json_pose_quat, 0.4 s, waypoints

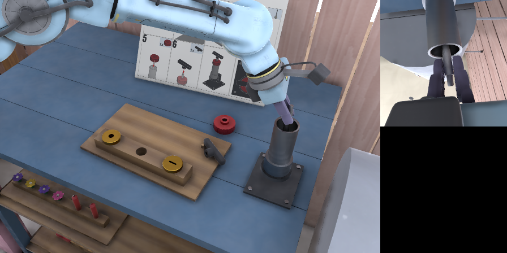R 790 -224 1022, 35 -38 -86, 72 69 -1, 13. Camera 385 -581 1483, 34 63 -69, 87 -48 -1
{"arm": {"position": [0.790, -0.224, 1.022], "rotation": [0.242, 0.379, 0.886, -0.108], "gripper": 0.013}}

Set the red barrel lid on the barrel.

{"arm": {"position": [0.788, -0.227, 1.023], "rotation": [0.240, 0.380, 0.887, -0.108], "gripper": 0.024}}
